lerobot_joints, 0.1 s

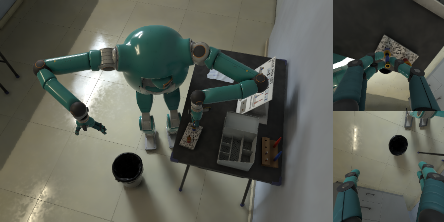R joints 3 95 16 131 90 -83 -47, 335 -381 830, 0 0 -100, 0 100 0, 126, tips 0 -75 146, 12 74 147, -12 74 147. L joints 89 75 -64 142 -96 88 87, 339 188 834, 2 1 -100, 100 -2 2, 8, tips 0 10 145, 12 -18 147, -12 -13 146. Torso joints 395. Base. Camera 1070 -5 2178, -52 3 -85, 9 100 -2
{"right_j1.pos": 3.5, "right_j2.pos": 95.0, "right_j3.pos": 16.0, "right_j4.pos": 130.9, "right_j5.pos": 89.5, "right_j6.pos": -82.9, "right_j7.pos": -46.5, "right_grip.pos": 100, "right_thumb_x.pos": 0.0, "right_thumb_y.pos": -74.9, "right_thumb_z.pos": 145.6, "right_index_x.pos": 11.5, "right_index_y.pos": 73.6, "right_index_z.pos": 146.7, "right_middle_x.pos": -11.5, "right_middle_y.pos": 73.6, "right_middle_z.pos": 146.7, "left_j1.pos": 88.9, "left_j2.pos": 74.9, "left_j3.pos": -64.1, "left_j4.pos": 142.1, "left_j5.pos": -95.8, "left_j6.pos": 87.8, "left_j7.pos": 86.9, "left_grip.pos": 6, "left_thumb_x.pos": 0.0, "left_thumb_y.pos": 9.8, "left_thumb_z.pos": 145.5, "left_index_x.pos": 11.5, "left_index_y.pos": -18.1, "left_index_z.pos": 146.9, "left_middle_x.pos": -11.5, "left_middle_y.pos": -12.6, "left_middle_z.pos": 145.5, "t1.pos": 395.2, "forward.pos": 0.0, "left.pos": 0.0, "turn_left.pos": 0.0}

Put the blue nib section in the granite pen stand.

{"right_j1.pos": 3.4, "right_j2.pos": 95.0, "right_j3.pos": 16.0, "right_j4.pos": 131.0, "right_j5.pos": 89.5, "right_j6.pos": -83.0, "right_j7.pos": -46.5, "right_grip.pos": 100, "right_thumb_x.pos": 0.0, "right_thumb_y.pos": -74.9, "right_thumb_z.pos": 145.6, "right_index_x.pos": 11.5, "right_index_y.pos": 73.6, "right_index_z.pos": 146.8, "right_middle_x.pos": -11.5, "right_middle_y.pos": 73.6, "right_middle_z.pos": 146.8, "left_j1.pos": 86.9, "left_j2.pos": 73.8, "left_j3.pos": -65.5, "left_j4.pos": 141.7, "left_j5.pos": -99.3, "left_j6.pos": 87.3, "left_j7.pos": 87.4, "left_grip.pos": 0, "left_thumb_x.pos": 0.0, "left_thumb_y.pos": 5.1, "left_thumb_z.pos": 143.7, "left_index_x.pos": 11.5, "left_index_y.pos": -18.2, "left_index_z.pos": 147.0, "left_middle_x.pos": -11.5, "left_middle_y.pos": -6.1, "left_middle_z.pos": 143.0, "t1.pos": 395.2, "forward.pos": 0.0, "left.pos": 0.0, "turn_left.pos": 0.0}
